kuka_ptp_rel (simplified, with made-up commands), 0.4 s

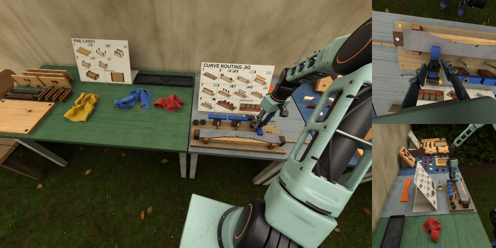R joints 18 42 11 94 -10 45 145, 558 -100 915, 1 0 -100, -53 85 0, 46. Torso joints 400. Base. Camera -8 155 1529, 58 16 -80, 27 -96 0

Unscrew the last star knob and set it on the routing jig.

PTP_REL {A1 2.90, A2 0.54, A3 4.00, A4 -0.07, A5 -3.71, A6 0.30, A7 -15.69}
GRIP(24.3)
